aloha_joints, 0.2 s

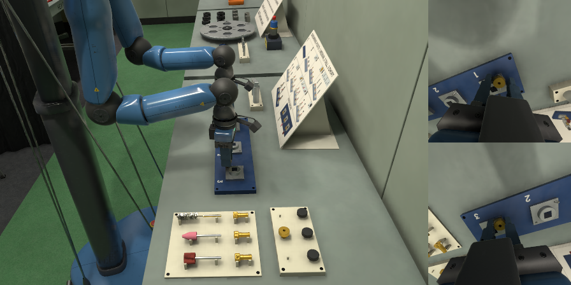R joints 11 -13 113 0 -100 -166, 347 -270 57, 0 0 -100, 42 91 0, 25. L joints -35 9 89 0 -98 166, 418 -20 53, 0 0 -100, 75 66 0, 36. Torso joints 809. Base. Camera 131 -1085 707, 18 80 -57, 97 -25 -5
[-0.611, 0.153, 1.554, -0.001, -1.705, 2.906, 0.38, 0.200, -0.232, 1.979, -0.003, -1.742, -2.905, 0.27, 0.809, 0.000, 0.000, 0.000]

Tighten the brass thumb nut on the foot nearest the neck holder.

[-0.611, 0.152, 1.555, -0.001, -1.705, 2.905, 0.03, 0.200, -0.233, 1.980, -0.003, -1.742, -2.904, 0.00, 0.809, 0.000, 0.000, 0.000]
